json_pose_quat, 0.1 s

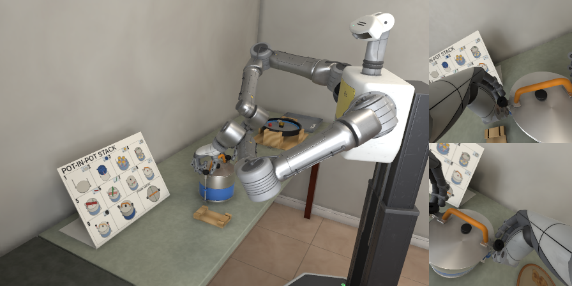R 540 -172 148, 6 11 -99, 90 -44 1, 31, tips 15 27 134, 26 74 136, 6 73 135, -11 44 71. L 616 -10 149, -2 -14 -99, -99 15 0, 27, tips 15 -29 134, 25 -72 134, 6 -73 135, -11 -43 68. Base. Camera 439 1290 822, 10 -92 -39, -99 -13 4
{"right": {"position": [0.540, -0.172, 0.148], "rotation": [0.032, -0.846, -0.530, -0.056], "gripper": 0.031, "thumb": [0.015, 0.027, 0.134], "index": [0.026, 0.074, 0.136], "middle": [0.006, 0.073, 0.135], "ring": [-0.011, 0.044, 0.071]}, "left": {"position": [0.616, -0.010, 0.149], "rotation": [0.056, 0.649, -0.757, 0.047], "gripper": 0.027, "thumb": [0.015, -0.029, 0.134], "index": [0.025, -0.072, 0.134], "middle": [0.006, -0.073, 0.135], "ring": [-0.011, -0.043, 0.068]}, "base": [0.000, 0.000, 0.000]}

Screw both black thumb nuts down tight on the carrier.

{"right": {"position": [0.540, -0.173, 0.148], "rotation": [0.047, -0.714, -0.697, -0.050]}, "left": {"position": [0.617, -0.012, 0.148], "rotation": [0.036, 0.818, -0.571, 0.059], "gripper": 0.029, "thumb": [0.015, -0.028, 0.135], "index": [0.026, -0.074, 0.135], "middle": [0.007, -0.074, 0.135], "ring": [-0.011, -0.043, 0.070]}}
